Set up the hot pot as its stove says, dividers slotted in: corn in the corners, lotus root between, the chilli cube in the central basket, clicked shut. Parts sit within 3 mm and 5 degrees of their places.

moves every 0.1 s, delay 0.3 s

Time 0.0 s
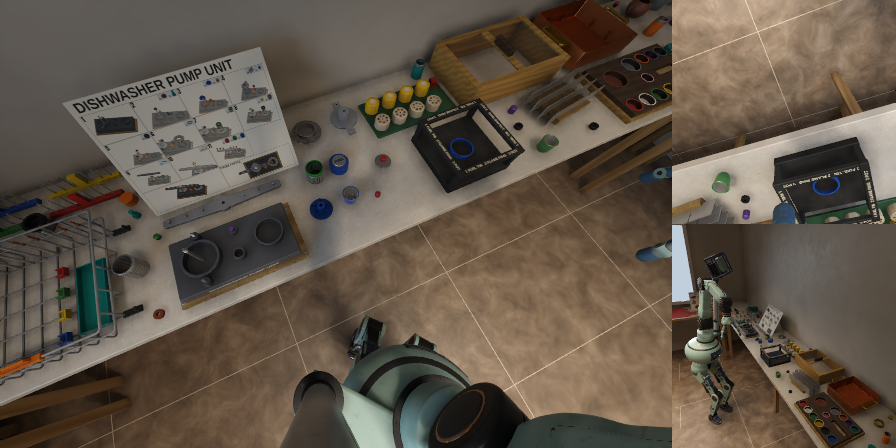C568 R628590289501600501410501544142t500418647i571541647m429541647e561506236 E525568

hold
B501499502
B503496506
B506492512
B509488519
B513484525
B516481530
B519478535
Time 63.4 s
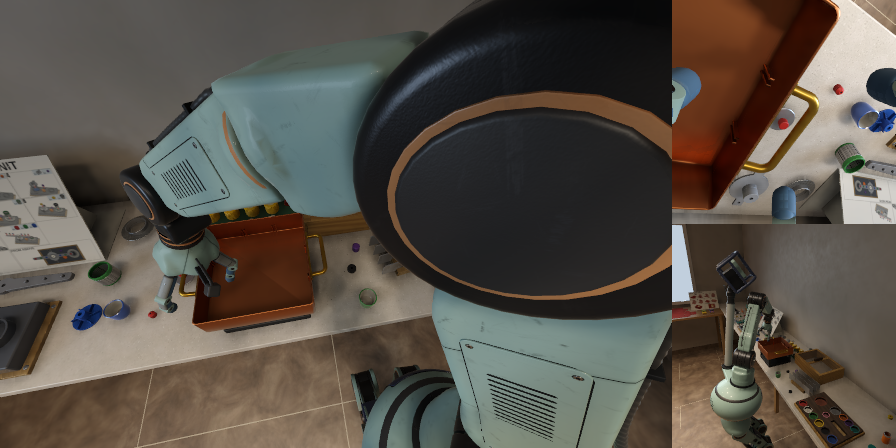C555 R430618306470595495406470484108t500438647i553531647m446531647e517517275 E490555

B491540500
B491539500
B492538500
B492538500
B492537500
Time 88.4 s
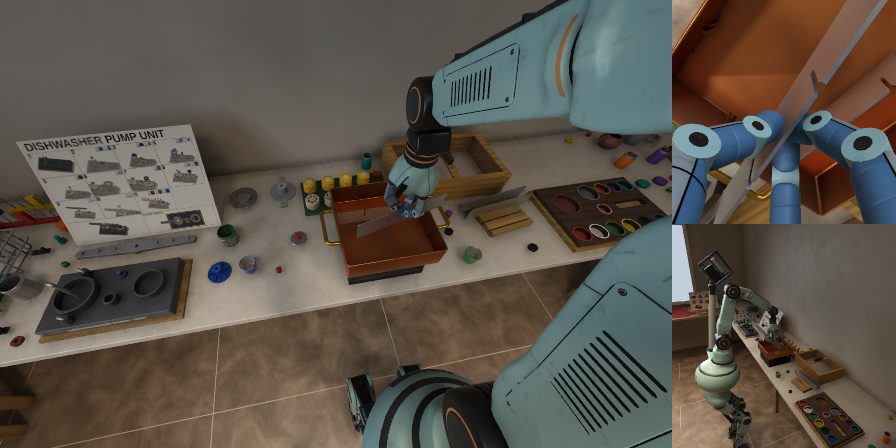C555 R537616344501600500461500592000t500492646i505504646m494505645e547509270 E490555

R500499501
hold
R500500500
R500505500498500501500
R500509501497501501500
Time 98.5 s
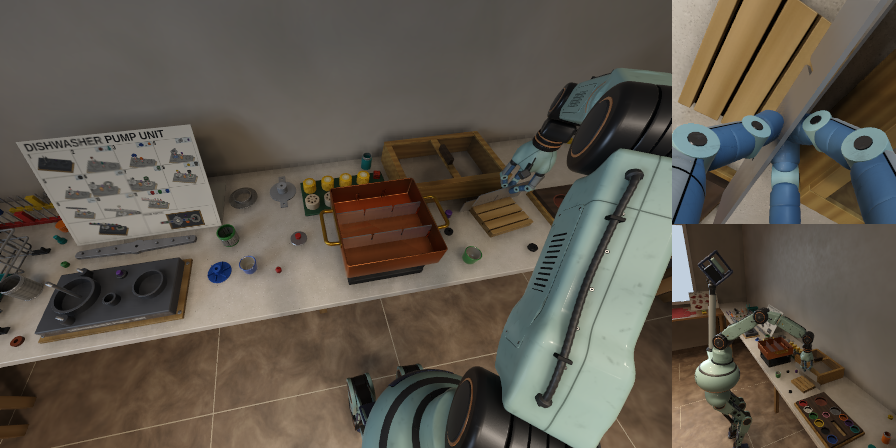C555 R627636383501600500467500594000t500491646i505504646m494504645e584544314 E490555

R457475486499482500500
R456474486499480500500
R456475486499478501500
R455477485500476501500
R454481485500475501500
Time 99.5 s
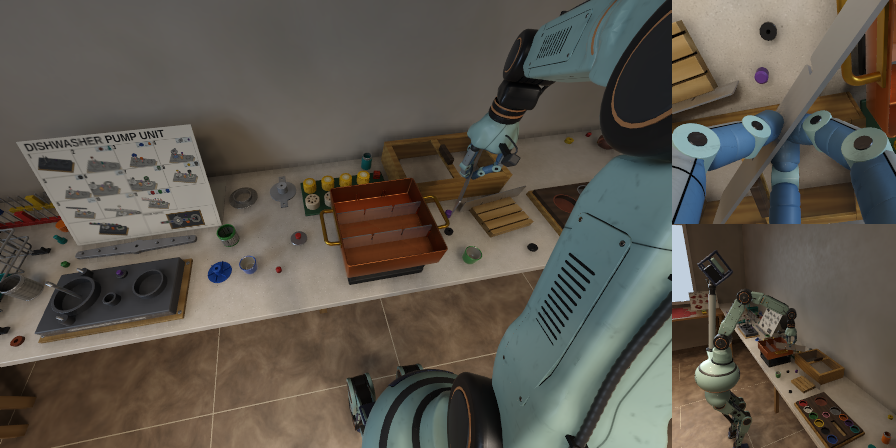C555 R580609368500600500412500548000t500491646i505504646m494504645e557517290 E490555

R451507484500475501500
R452510484499476501500
R452511485499478501500
R453511485500481501500
R454511485500484501500
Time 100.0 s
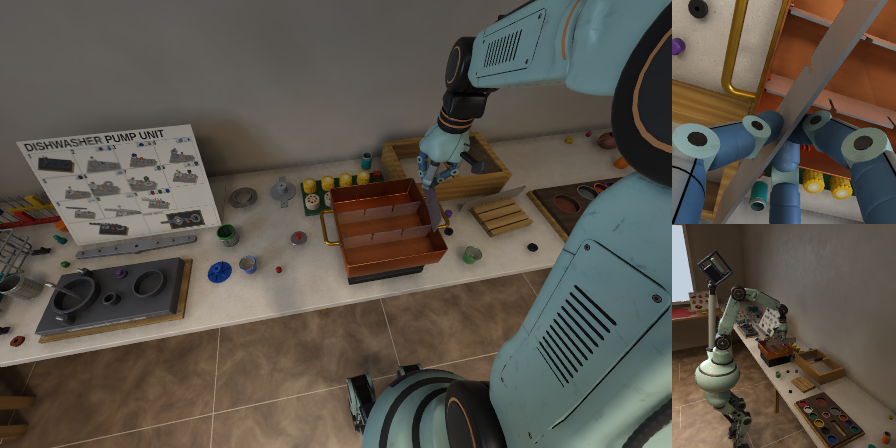C555 R552610360500600501400500499000t500492646i505504646m494504645e549512280 E490555

R458510486500487500500
R467508489500491500500
R478505493500495501500
R489502497
hold
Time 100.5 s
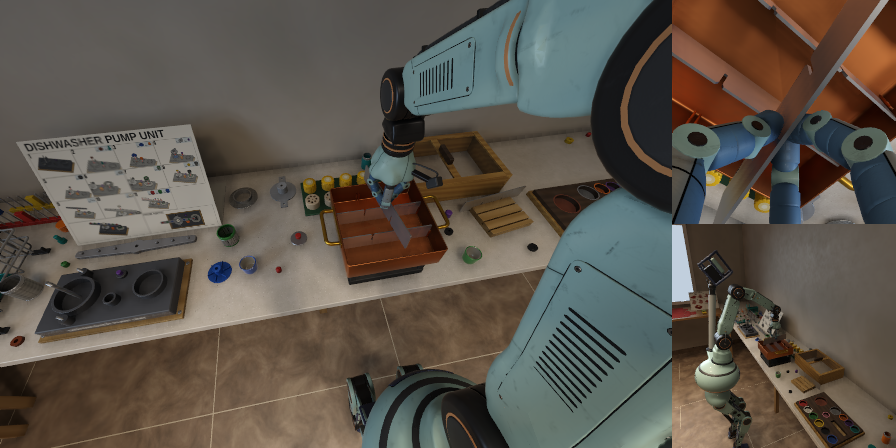C555 R527616352501600501406501465000t500492646i505504646m494504645e544511278 E490555

hold
hold
R500504499500500499500
R500508498501500498500
R500509499501503498500
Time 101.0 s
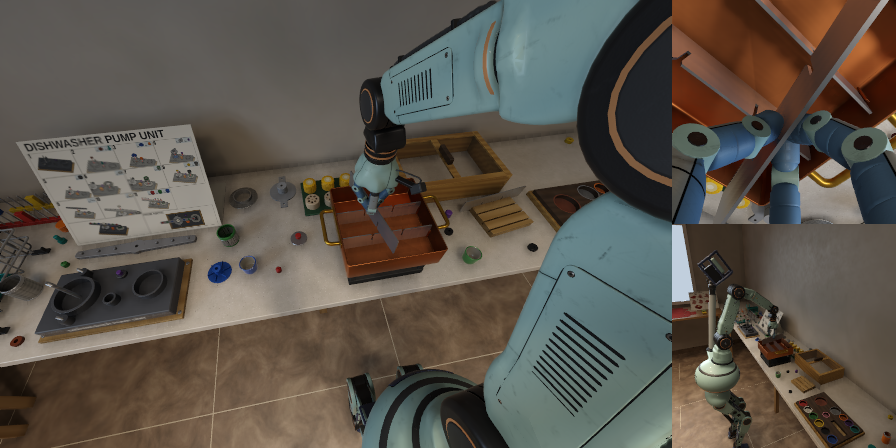C555 R521617350500600501408500461000t500492646i505504646m494504645e543512278 E490555

R500508500501506499500
R500506500500511500500
R500504500500515500500
R500504501500513500500
R500506500500508500500
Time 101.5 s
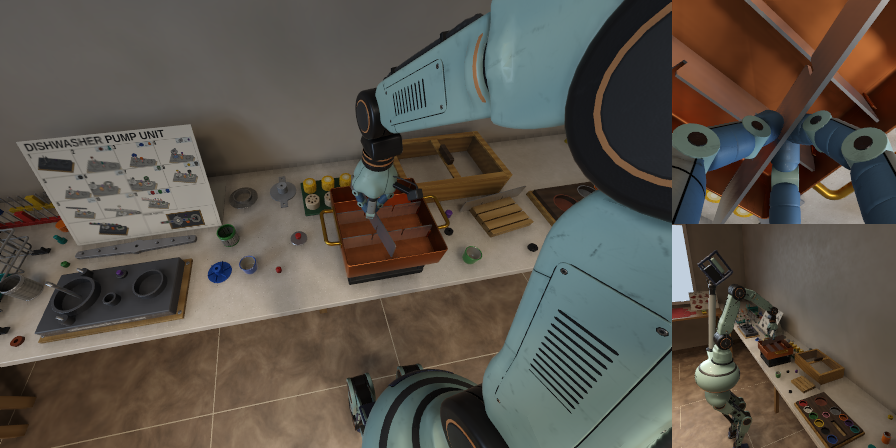C555 R521621349502600502406503465000t500492646i505504646m494504645e542512279 E490555

R500508500
R500509500
R500510500
R500510500
R500509499
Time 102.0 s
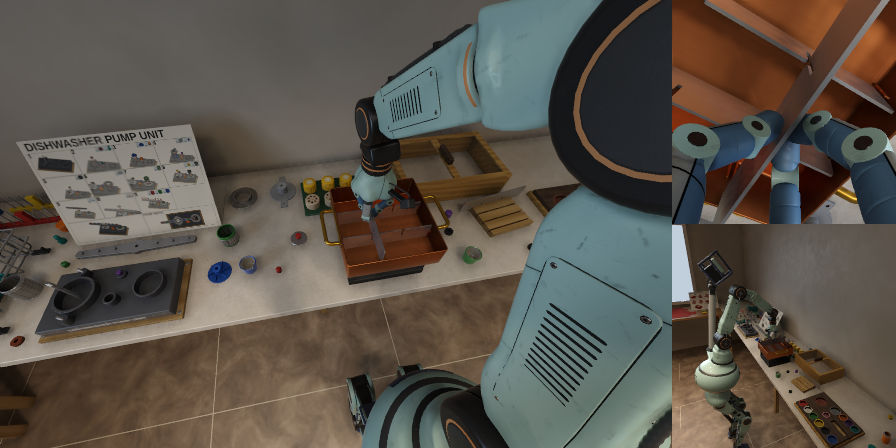C555 R521625350502600501401502483000t500492646i505504646m494504645e541513281 E490555

R500509500
R500512500
R500515500
R500513500
R500509500
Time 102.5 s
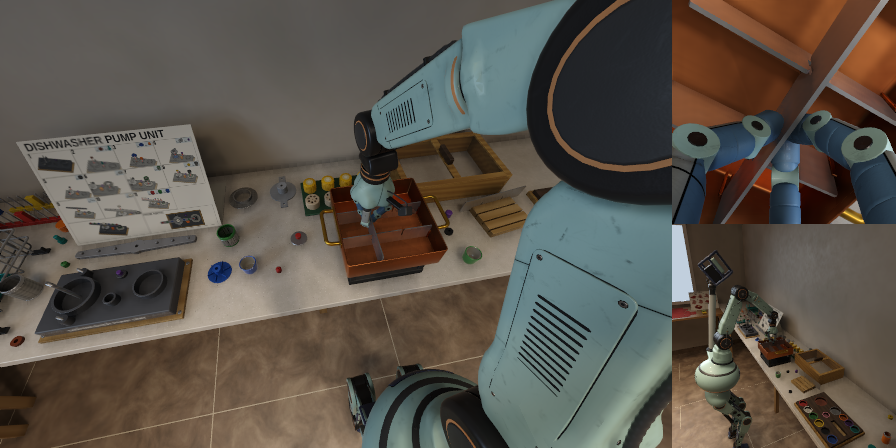C555 R521630350502600501402502483000t500492646i505504646m494504645e540514284 E490555

R500505499
hold
hold
hold
R500501500t500511494i488492491m513492492
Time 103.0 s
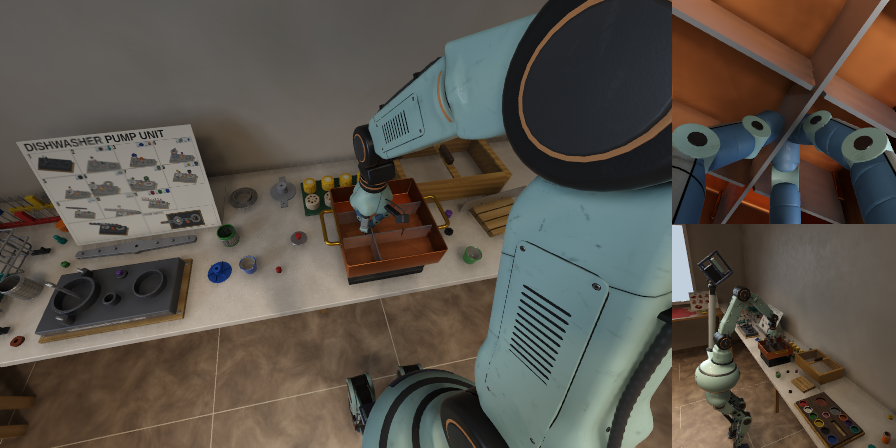C555 R521636350502600501402502483000t500492646i505504646m494504645e539516287 E490555

Rt500500501i499500500m501500500
Rt500498500i502501500m498501500
Rt500496500i503502500m496502500
Rt500492499i508504500m493503500
Rt500491499i509504500
Rt500495500m495502501
Ri505501500
Ri504501501m498501500
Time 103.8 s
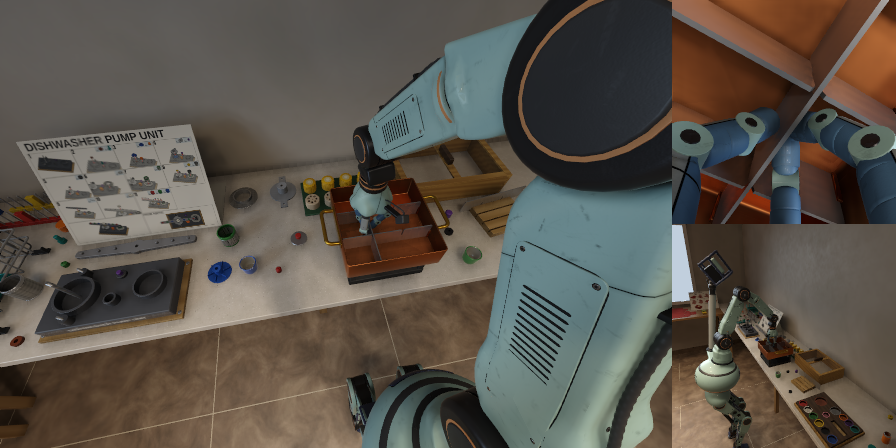C555 R521636349502600501402502483008t500487647i508507646m490507646e539516287 E490555

Ri504501501
Ri505501502
hold
Ri506501502
R500495499
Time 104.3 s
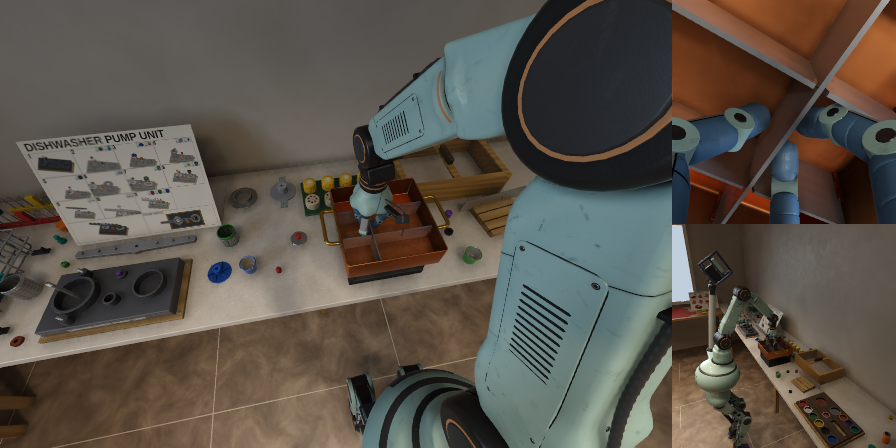C555 R521636350502600501402502483018t500482647i513509645m485509646e539516287 E490555

R500486499i506500502
R502475500
R504465502i500499500
R515465506500503500500i497500499
R531475513500507500500
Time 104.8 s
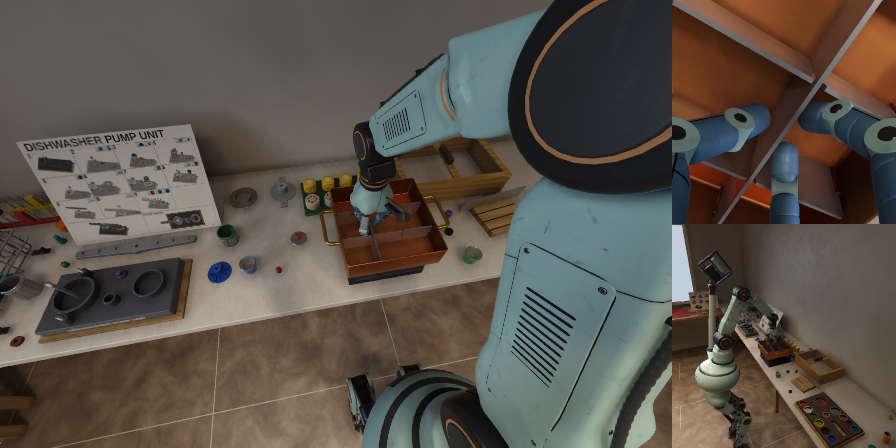C555 R521633349502600501402502483021t500482647i518509647m485509646e540515285 E490555

R542488518500511500500
R547498519500514500500
R549503520500517500500
R549504520500519500500
R548504520500520500500
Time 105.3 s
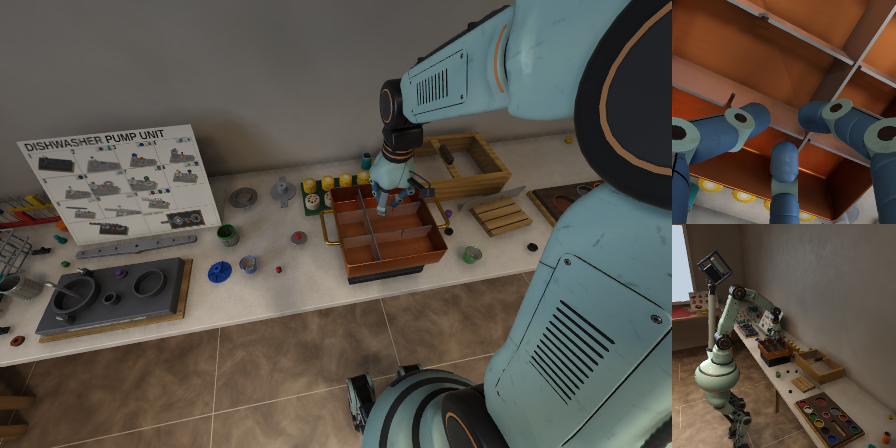C555 R533619354502600501400502493021t500482647i516509647m485509646e545512280 E490555

R549504519500522499500
R548505519500523499500
R549505520500524500500
R548506520500524500500
R548509519500523499500
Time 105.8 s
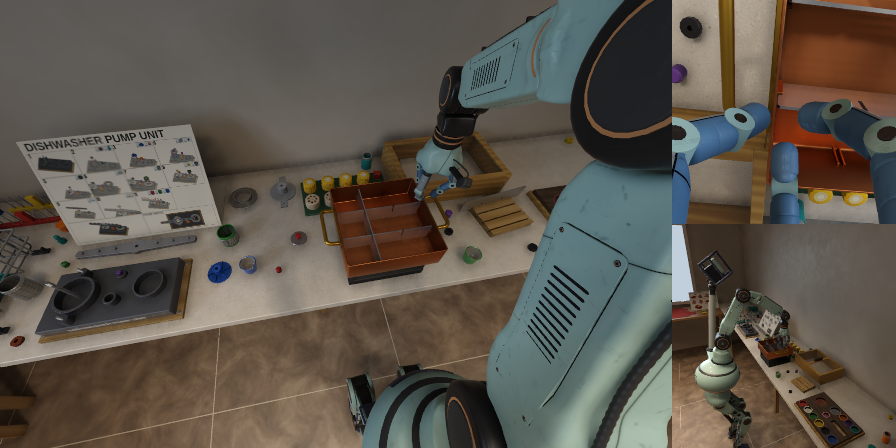C555 R560621365501600500404501529021t500482647i516509647m485509646e551516289 E490555

R547511519500523499500
R547512519501522500500
R547515519501521500500
R547517519501520499500
R545519518501518499500
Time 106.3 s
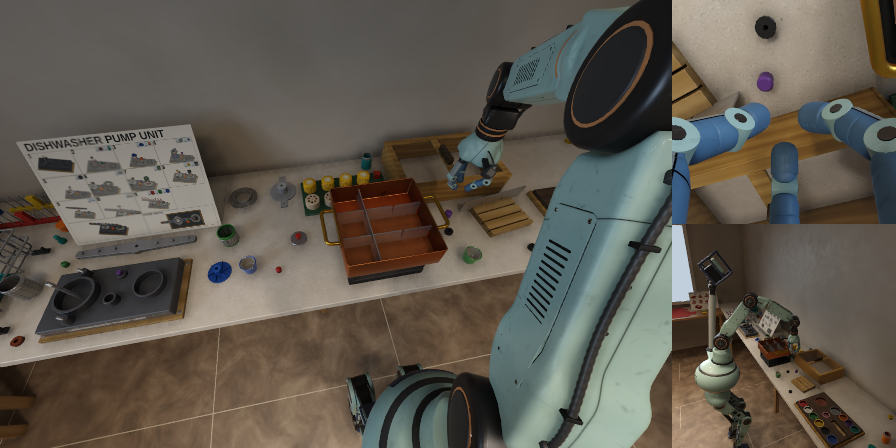C555 R587625375500600499427501568021t500482647i516509647m485509646e562525301 E490555

R544521518500517500500
R543522518500514500500
R541522516501511499500
R535519513501509499500
R524513510501505500500
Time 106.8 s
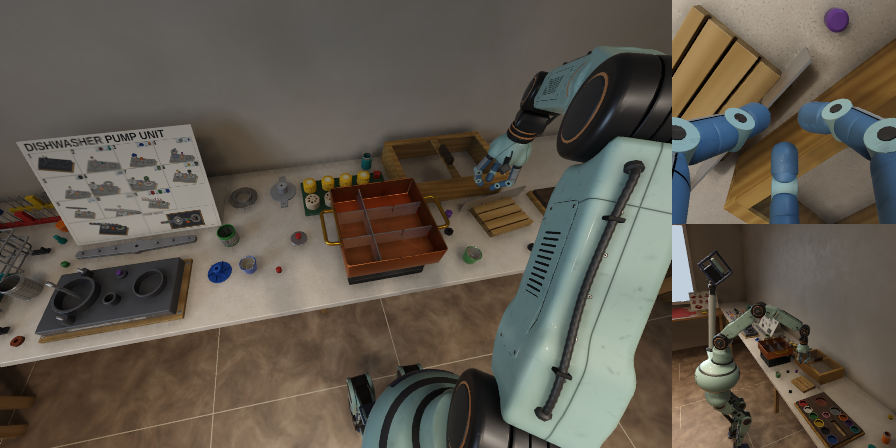C555 R612634385499600499456500590021t500482647i516509647m485509646e577540313 E490555

R515508506501503500500
hold
hold
hold
R501511502500500499500
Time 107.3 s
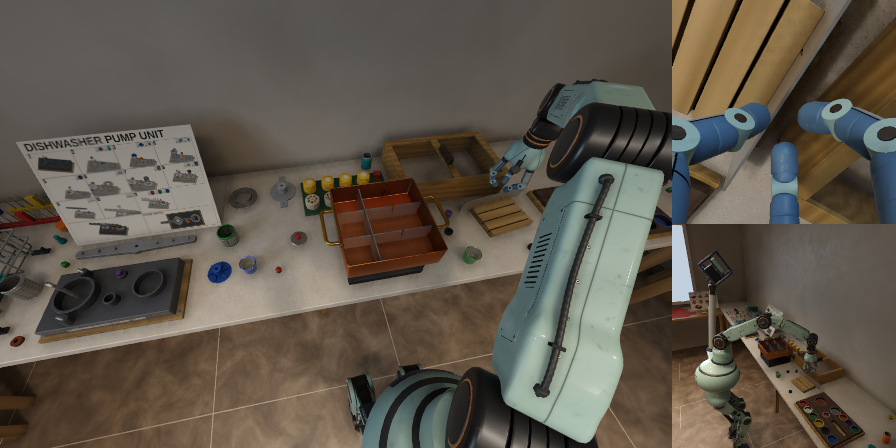C555 R629643391499600500469500595021t500482647i516509647m485509646e587555320 E490555

R501522503
R500525502500500499500
R500523501
R500519500
R500513500
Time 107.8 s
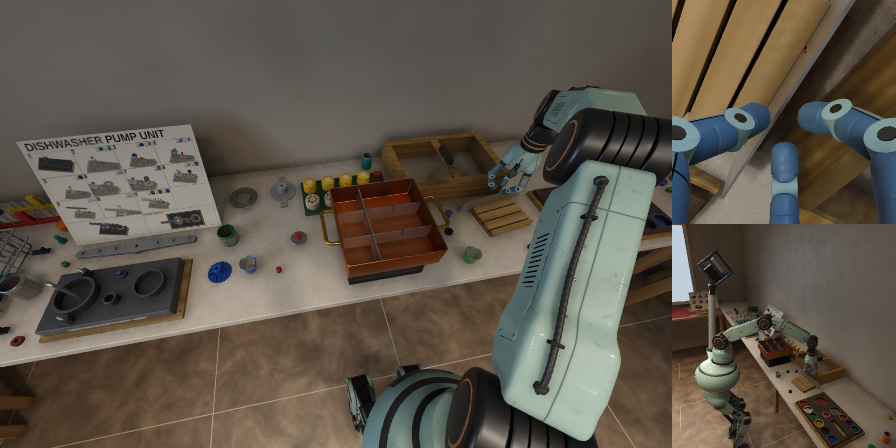C555 R629648392500600500470500595021t500482647i516509647m485509646e588558321 E490555

R500507500
hold
hold
Rt500505500i495497500m503498501
hold
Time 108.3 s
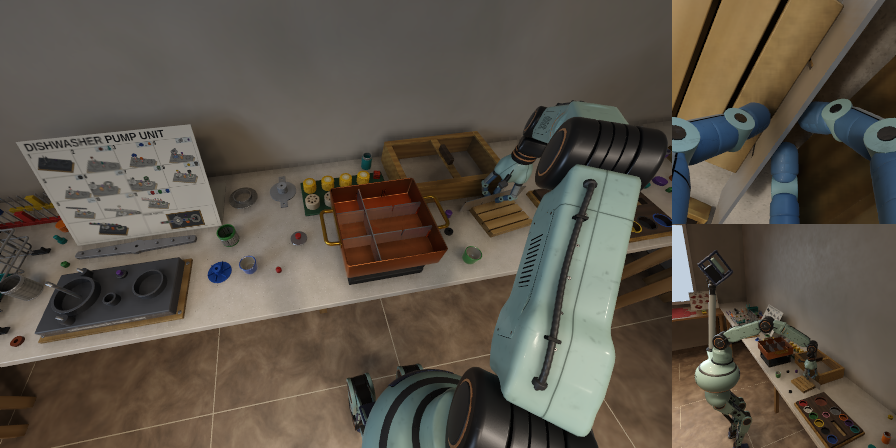C555 R629657392501600500470500595021t500482647i516509647m485509646e588561323 E490555

Rt500505500i495497500m504497500
Rt500505500i495497500m505497500
Rt500505500i495497500m505497500
Rt500505500i495497500m505497500
Rt500500499i494497499m505497499
Rt500505497i493496496m506496496
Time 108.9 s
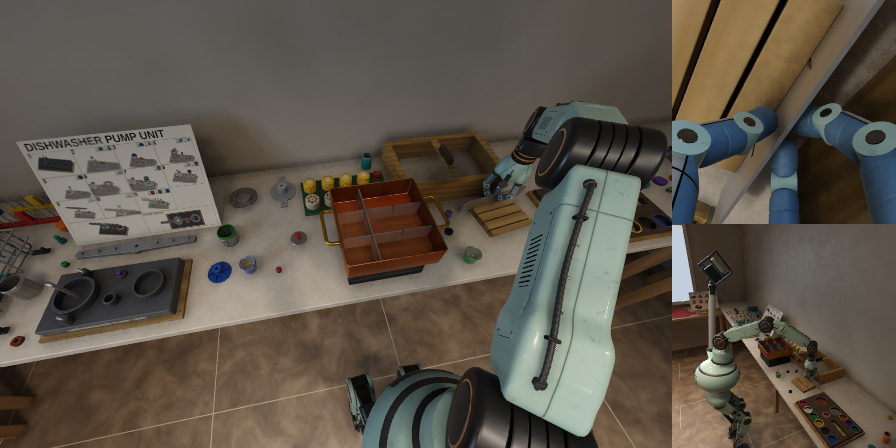C555 R629657392501600500470500595010t500487647i511506647m489507647e588561323 E490555

Rt500514492i485490488m515491489
Rt500522487i478486481m523486481
Rt500522487i476485480m524486480
hold
Rm523486481
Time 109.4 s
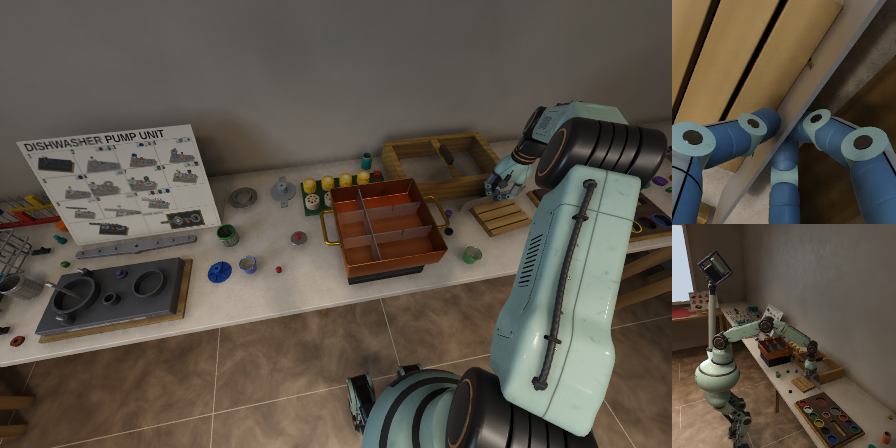C555 R629657392501600500470500595001t500490647i506504646m494504646e588561323 E490555

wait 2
R500491500
R500481500
R500471500
R498464499
R491457496500498500500
